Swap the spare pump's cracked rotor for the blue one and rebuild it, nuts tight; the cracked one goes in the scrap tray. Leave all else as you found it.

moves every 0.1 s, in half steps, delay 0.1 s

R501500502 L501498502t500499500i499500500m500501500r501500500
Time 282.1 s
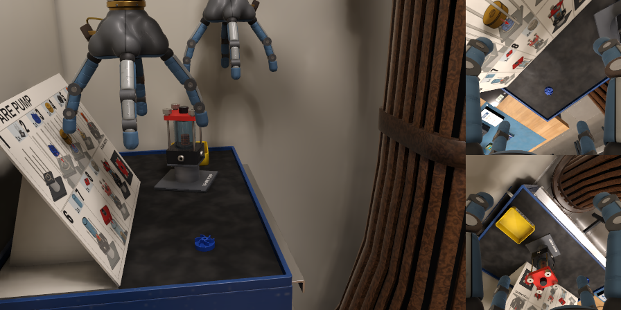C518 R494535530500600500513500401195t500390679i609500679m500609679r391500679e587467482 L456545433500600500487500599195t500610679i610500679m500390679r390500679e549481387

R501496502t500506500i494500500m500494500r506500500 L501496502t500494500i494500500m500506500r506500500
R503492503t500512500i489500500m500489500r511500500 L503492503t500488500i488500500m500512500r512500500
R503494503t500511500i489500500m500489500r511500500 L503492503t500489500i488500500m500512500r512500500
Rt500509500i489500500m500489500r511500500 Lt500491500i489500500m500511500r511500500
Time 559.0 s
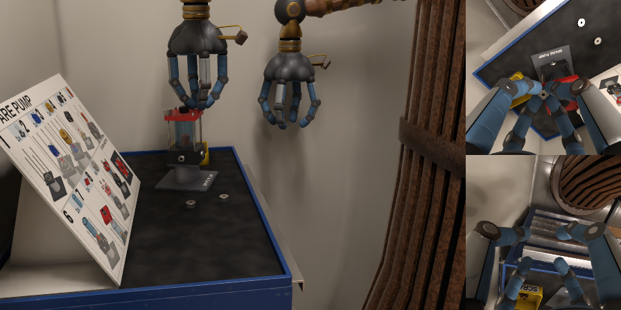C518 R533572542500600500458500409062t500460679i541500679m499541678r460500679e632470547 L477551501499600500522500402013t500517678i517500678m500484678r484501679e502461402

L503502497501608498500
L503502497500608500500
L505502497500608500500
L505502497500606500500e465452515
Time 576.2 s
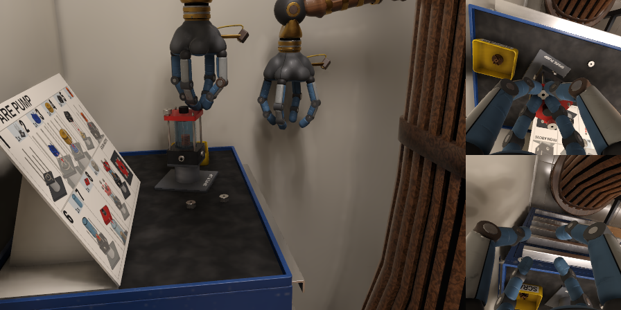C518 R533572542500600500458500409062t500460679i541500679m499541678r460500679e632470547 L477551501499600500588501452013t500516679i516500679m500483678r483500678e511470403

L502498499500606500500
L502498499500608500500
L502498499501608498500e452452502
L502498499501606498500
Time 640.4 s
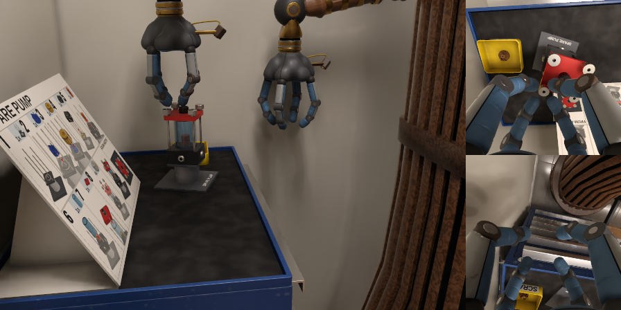C518 R533572542500600500458500409062t500460679i541500679m499541678r460500679e632470547 L463548504500600500583500444028t500524679i523500679m500476679r477500679e506465410

L502500499500394500500e531526515
L504500499499394502500
L502498499499394502500
L502498499499394502500e529518516
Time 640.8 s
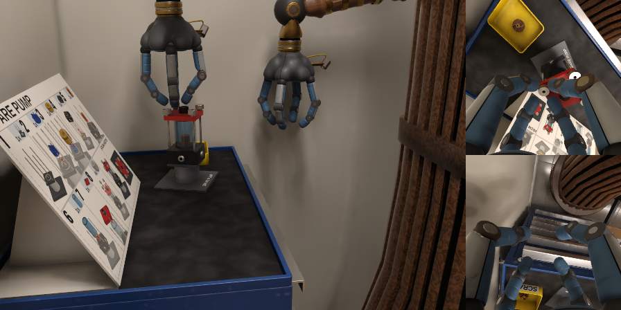C518 R533572542500600500458500409062t500460679i541500679m499541678r460500679e632470547 L463549504501600500598499522028t500524679i523500679m500476679r477500679e513471413

L502500499499396502500
L503502497499398502500t500499500i499500500m500501500r501500500
L505506497500398500500t500495500i495500500m500505500r505500500
L502508499499398502500e523512516
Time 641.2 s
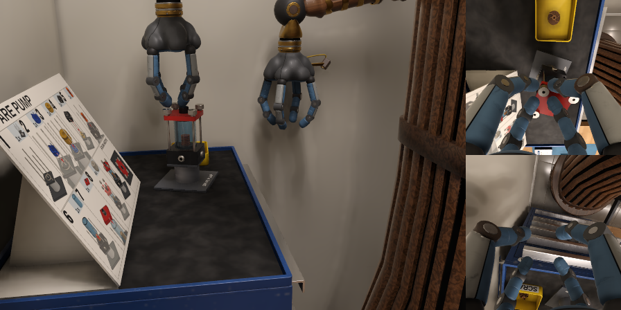C518 R533572542500600500458500409062t500460679i541500679m499541678r460500679e632470547 L463549504500600500553500585027t500523679i523500679m500477679r477500679e520475417

L502508499499418502500t500495500i495500500m500505500r506500500e513508512
L502502499499458502500t500495500i495500500m500506500r506500500
Lt500498500i495500500m500506500r501501500
Lt500499499i497500499m500503498r504501498
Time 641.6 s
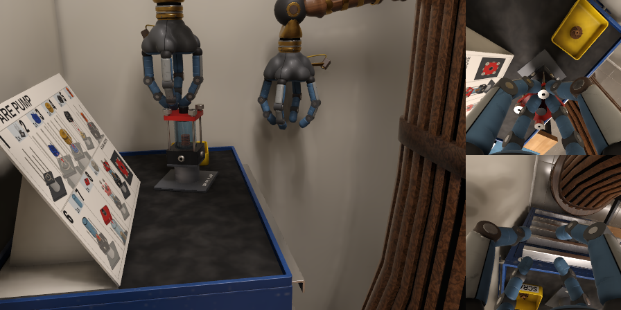C518 R533572542500600500458500409062t500460679i541500679m499541678r460500679e632470547 L463550504500600500507500600017t500518679i518500680m500481680r481499680e524478419

Lt500495496i492500495m500509494r510501494
L502500499502522501500t500491494i487500491m500513491r516500491
L502500499502562501500t500493496i490500494m500510494r512500493
L502498499500590500500i490500494m500510494r512500493
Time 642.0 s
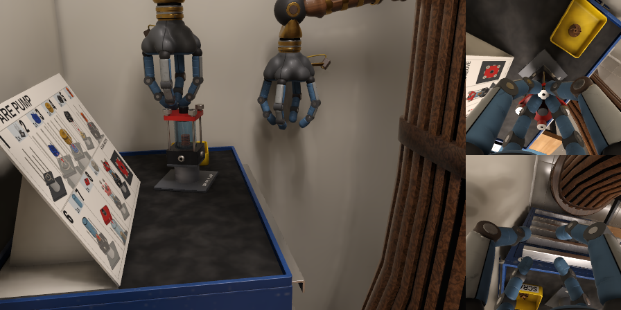C518 R533572542500600500458500409062t500460679i541500679m499541678r460500679e632470547 L463551504500600500520500598015t500518678i517500678m499483678r482500679e524478419

L502496499500600500500t500492497i489501494m501512494r514500493e469480485
L502498499500602500500t500491496i486502493m502514493r515499492
L502498499500604500500r515498492
L502496499500606500500i487504492r515496492e465478484
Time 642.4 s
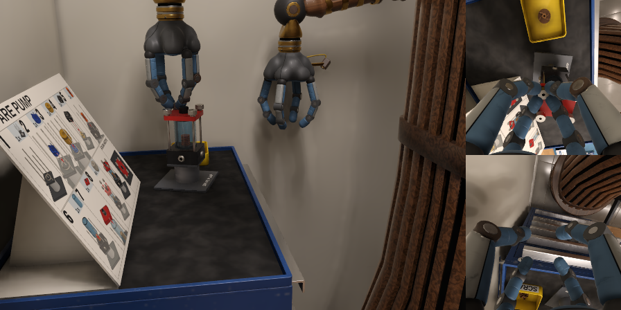C518 R533572542500600500458500409062t500460679i541500679m499541678r460500679e632470547 L463551504500600500582501557013t500517678i516498678m498483678r483502679e519474416

L502498499501606498500t500491495i487504492m504513492
L502498499501606498500m504514492
L502496499500606500500e464472486
L502496499500608500500
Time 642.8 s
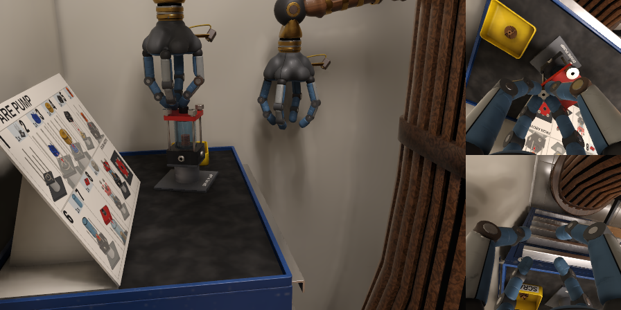C518 R533572542500600500458500409062t500460679i541500679m499541678r460500679e632470547 L463551504500600500598500479013t500517678i516499678m499484678r483501679e512470412

L502498499501606498500
L502498499501604498500e463466490
L502496499500602500500i486504493m503513493r515496492
L502496499500602500500
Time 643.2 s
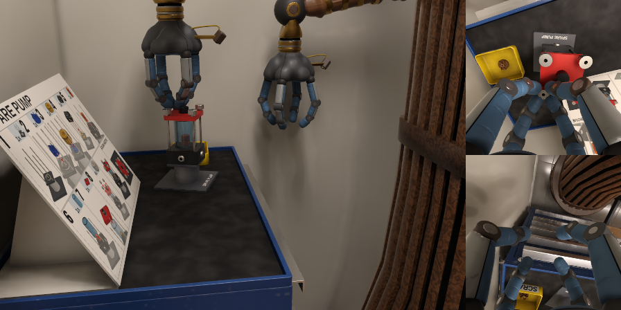C518 R533572542500600500458500409062t500460679i541500679m499541678r460500679e632470547 L463551504500600500553500415013t500517678i517499678m499484678r483501679e504463410

L502498499501602498500e468466496
L502498499501602498500
L502498499500602500500
L502498499500602500500i485504491r514496492e471464500
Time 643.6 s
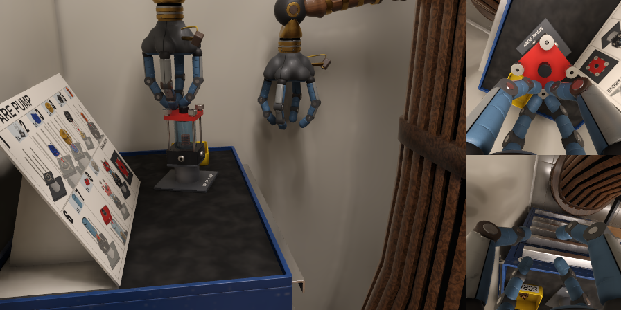C518 R533572542500600500458500409062t500459679i541500679m499541678r460500679e632470547 L463551504500600500478500403014t500517678i517500679m500483678r484500679e497456408

L502498499500602500500
L502498499500602500500
L502498499501602498500e474464505
L502498499500602500500
